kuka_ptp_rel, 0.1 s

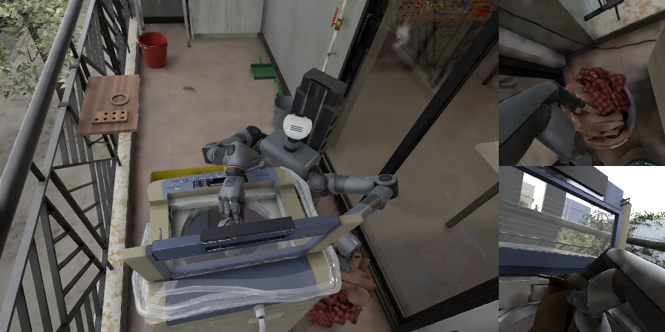R joints 102 27 -37 81 52 -74 65, 614 134 915, 34 55 -77, 86 14 48, 1, tips 28 37 123, 25 61 127, 6 49 116, -13 47 114. L joints 61 132 -54 125 119 -100 94, 325 450 574, -28 -51 -81, -2 -84 54, 90, tips 17 8 123, 28 -97 126, 6 -101 125, -17 -101 121. Torso joints 97. Base. Camera 999 416 1770, -52 -36 -77, -65 76 9

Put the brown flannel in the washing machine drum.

R: GRIP(21.8)
R: SET_thumb({thumb_x -0.3, thumb_y -4.1, thumb_z 0.0})
R: SET_index({index_x 1.0, index_y 5.1, index_z 0.9})
L: GRIP(90.4)
